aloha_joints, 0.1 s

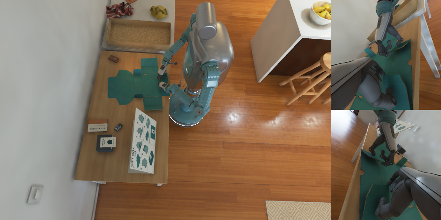R joints 2 28 -42 114 20 -51 -3, 322 -66 16, 6 7 -100, 65 75 9, 24, tips 15 20 106, 17 74 108, 6 44 74. L joints 5 30 -45 114 22 -50 -2, 325 66 17, 6 -7 -100, -63 77 -9, 24, tips 16 -19 106, 16 -74 107, 6 -44 74. Torso joints 373. Base. Camera 499 929 1544, -10 -40 -91, -99 12 6
[0.083, 0.525, -0.778, 1.984, 0.391, -0.865, -0.037, 0.25, 0.016, -0.019, 0.106, 0.016, -0.074, 0.107, 0.006, -0.044, 0.074, 0.030, 0.486, -0.729, 1.994, 0.354, -0.884, -0.048, 0.25, 0.015, 0.020, 0.106, 0.017, 0.074, 0.108, 0.006, 0.044, 0.074, 0.373, 0.000, 0.000, 0.000]

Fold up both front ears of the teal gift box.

[0.092, 0.577, -0.749, 2.080, 0.432, -0.928, -0.016, 0.25, 0.016, -0.019, 0.106, 0.016, -0.074, 0.107, 0.007, -0.044, 0.074, 0.033, 0.537, -0.700, 2.093, 0.392, -0.949, -0.027, 0.26, 0.016, 0.020, 0.107, 0.017, 0.073, 0.108, 0.006, 0.044, 0.074, 0.373, 0.000, 0.000, 0.000]
